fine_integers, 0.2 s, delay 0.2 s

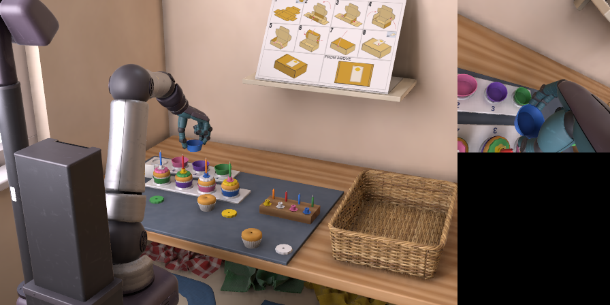R 625 159 154, 0 -1 -100, 93 -38 0, 51, tips 15 15 124, 24 81 126, 6 80 126, -10 40 63, -21 40 57. Camera -892 -821 830, 81 46 -37, 49 -87 -2
62463,15856,15426,26032,17516,-57,5062,1541,1470,12444,2354,8054,12555,619,8010,12554,-955,4044,6276,-2090,4002,5674

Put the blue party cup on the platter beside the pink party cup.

66926,26178,11270,23745,20595,26,4758,1529,1674,12434,2355,8030,12553,621,7917,12526,-961,4042,6261,-2059,4009,5666
